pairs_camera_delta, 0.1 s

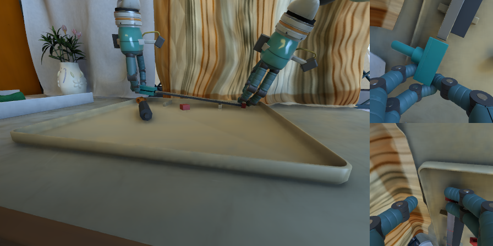R 161 -76 416, -28 66 70, -30 63 -71, 36, tips 0 -27 146, 12 25 146, -12 27 147. L -135 -100 452, -1 88 47, 8 47 -88, 2, tips 0 8 142, 12 -24 149, -12 1 140. Base. Head 0 16. Camera 82, 0 -96 -28

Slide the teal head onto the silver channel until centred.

R: position x=+0 y=+3 z=+1 rotation rx=+0.0 ry=+0.0 rz=-0.2 grip=+2 thumb thumb_x=+0 thumb_y=+0 thumb_z=+0 index index_x=+0 index_y=+4 index_z=+1 middle middle_x=+0 middle_y=+2 middle_z=+0 | L: position x=+5 y=+1 z=-1 grip=-2 thumb thumb_x=+0 thumb_y=-15 thumb_z=-9 index index_x=+0 index_y=+28 index_z=-11 middle middle_x=+0 middle_y=+1 middle_z=+0 | base forward=+0 left=+0 turn_left=+0.0
